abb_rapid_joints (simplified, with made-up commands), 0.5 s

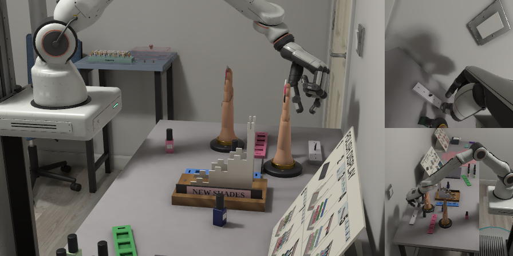R joints -23 42 83 -62 44 46, 762 184 153, -3 -29 -96, 100 -7 -1, 5, tips 21 47 177, 23 85 178, 9 62 105, -14 57 94, -30 55 84. Torso joints 586. Base. Camera 693 -1384 627, -17 93 -33, 98 17 -1
MoveAbsJ [-23.1,41.7,83.2,-62.1,44.1,46.1], v10, fine, tool0;
g_MoveTo 4.6;
Set_thumb [21.2,47.4,176.7];
Set_index [22.5,84.9,177.8];
Set_middle [8.7,61.7,105.3];
Set_ring [-13.7,57.5,93.6];
Set_little [-30.3,55.1,84.2];
Set_torso [585.6];
Set_base [0.0,0.0,0.0];

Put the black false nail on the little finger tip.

MoveAbsJ [-22.9,53.9,73.8,-68.1,43.9,51.1], v200, fine, tool0;
g_MoveTo 4.8;
Set_thumb [21.8,47.7,176.5];
Set_index [22.4,84.9,177.8];
Set_middle [8.3,61.9,105.0];
Set_ring [-13.7,57.5,93.1];
Set_little [-30.1,54.4,83.6];
Set_base [-0.1,-0.2,0.0];
